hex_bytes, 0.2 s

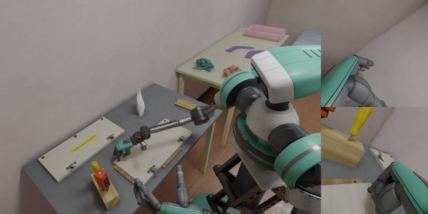R -265 935 720, -33 93 -17, -91 -36 -20, 0, tips 21 44 81, 17 47 124, 6 44 74, -10 41 66, -22 39 60. L -17 461 296, -35 -8 93, 94 -1 35, 96, tips 15 12 123, 21 -106 124, 4 -106 125, -13 -107 122, -28 -104 102. Base. Camera 970, -2 61 79, 100 3 0

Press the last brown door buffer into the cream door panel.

81F8657227DB80E801FFF8008008007FF80C802800800800800800800800800800800800800800800800000800800800800800800800800800800800800800800800800800800
